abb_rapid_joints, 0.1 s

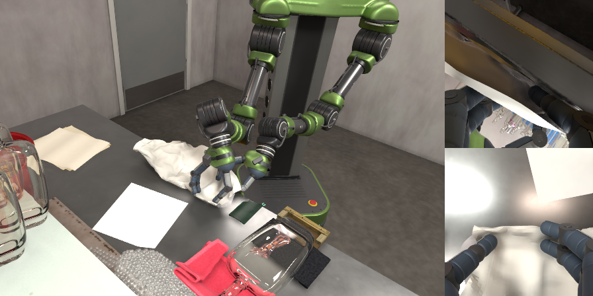R joints 29 35 97 33 -101 103, 648 -491 780, 29 -32 -90, -60 -80 9, 48, tips 0 -33 145, 12 32 146, -12 32 147. L joints -51 46 61 -19 -59 -53, 597 -436 782, 29 -88 -37, 70 46 -54, 20, tips 0 19 146, 12 -18 146, -12 -18 146. Torso joints 335. Camera 1350 -570 1403, -83 13 -55, 11 99 7
T_ROB_R: MoveAbsJ [29.1,34.6,97.1,32.8,-101.3,103.0], vmax, fine, tool0;
T_ROB_R: g_MoveTo 48.0;
T_ROB_R: Set_thumb [0.0,-33.3,145.5];
T_ROB_R: Set_index [11.5,32.2,146.4];
T_ROB_R: Set_middle [-11.5,31.6,146.7];
T_ROB_L: MoveAbsJ [-50.8,45.9,60.7,-19.2,-59.1,-52.8], vmax, fine, tool0;
T_ROB_L: g_MoveTo 20.1;
T_ROB_L: Set_thumb [0.0,19.1,145.6];
T_ROB_L: Set_index [11.5,-18.2,146.4];
T_ROB_L: Set_middle [-11.5,-18.0,146.2];
Set_torso [335.0];

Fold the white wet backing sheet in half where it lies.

T_ROB_R: MoveAbsJ [29.1,34.7,96.5,32.6,-101.0,102.6], vmax, fine, tool0;
T_ROB_R: g_MoveTo 50.0;
T_ROB_R: Set_thumb [0.0,-33.6,145.8];
T_ROB_R: Set_index [11.5,32.3,146.3];
T_ROB_R: Set_middle [-11.5,34.0,146.9];
T_ROB_L: MoveAbsJ [-50.7,45.9,60.2,-19.0,-59.1,-52.7], vmax, fine, tool0;
T_ROB_L: g_MoveTo 25.4;
T_ROB_L: Set_thumb [0.0,24.4,146.7];
T_ROB_L: Set_index [11.5,-18.4,146.9];
T_ROB_L: Set_middle [-11.5,-17.3,146.3];
